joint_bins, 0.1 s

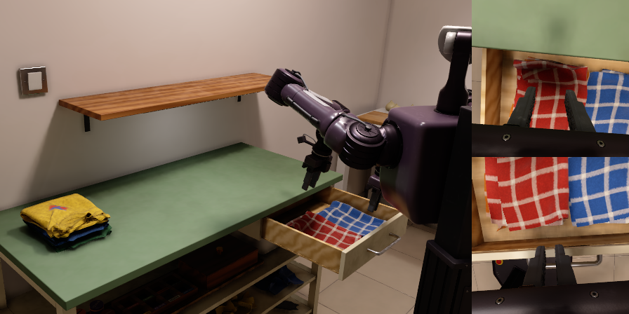R joints 97 17 -102 122 -73 -7 159, 332 16 824, 10 13 -99, 58 -81 -5, 12. L joints 115 30 -124 106 -72 4 17, 494 185 845, 14 18 -97, 58 -81 -7, 38. Torso joints 632. Base. Camera -992 791 1492, 92 -21 -33, -20 -98 4

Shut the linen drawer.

127 131 125 139 126 121 135 18 130 138 126 137 127 124 127 87 128 128 128 128
